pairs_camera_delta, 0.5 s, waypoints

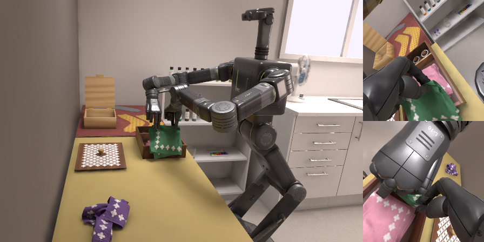R -126 28 1457, -7 96 28, 25 29 -92, 0, tips 14 37 126, 25 49 125, 5 52 126, -10 43 56, -22 42 51. L -33 28 1482, -7 96 28, 25 29 -92, 0, tips 14 -35 125, 24 -49 125, 7 -50 126, -10 -43 56, -22 -42 51. Base. Camera 587, 7 -96 -28

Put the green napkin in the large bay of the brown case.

R: position x=-21 y=+38 z=+76 rotation rx=+0.1 ry=-0.1 rz=-0.1 thumb thumb_x=+3 thumb_y=+23 thumb_z=-8 index index_x=-4 index_y=-9 index_z=-3 middle middle_x=+0 middle_y=-10 middle_z=-5 ring ring_x=+0 ring_y=+0 ring_z=+0 little little_x=+0 little_y=+0 little_z=+0 | L: position x=-20 y=+37 z=+77 rotation rx=+0.1 ry=-0.1 rz=+0.1 thumb thumb_x=+3 thumb_y=-21 thumb_z=-8 index index_x=-2 index_y=+7 index_z=-3 middle middle_x=-1 middle_y=+10 middle_z=-5 ring ring_x=+0 ring_y=+0 ring_z=+0 little little_x=+1 little_y=+1 little_z=+1 | base forward=+0 left=+0 turn_left=+0.0
